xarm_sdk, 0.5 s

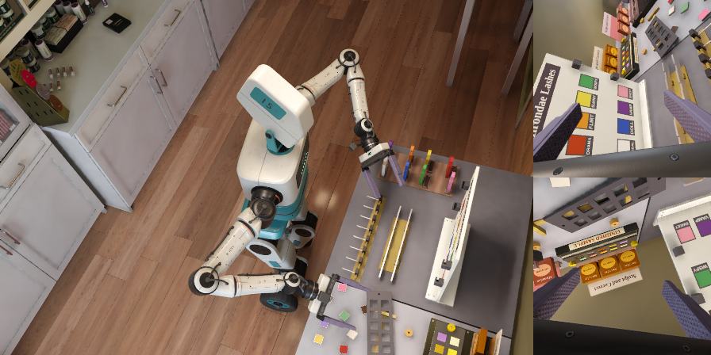R 422 -437 198, 92 -3 -39, 21 87 44, 128. L 463 19 261, 50 -79 -35, -59 -1 -80, 128. Base. Camera 462 -985 1897, -24 50 -83, 96 25 -13
right.set_servo_cartesian([421.8, -436.7, 197.6, 132.0, 54.1, 124.5])
right.set_gripper_position(850)
left.set_servo_cartesian([462.8, 18.7, 261.2, -113.6, -28.6, -136.1])
left.set_gripper_position(850)
base.move(0.0, 0.0, 0.0)

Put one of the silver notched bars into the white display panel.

right.set_servo_cartesian([421.7, -436.6, 197.6, 132.0, 54.1, 124.5])
left.set_servo_cartesian([439.6, 62.9, 202.9, -130.9, -41.1, -111.1])
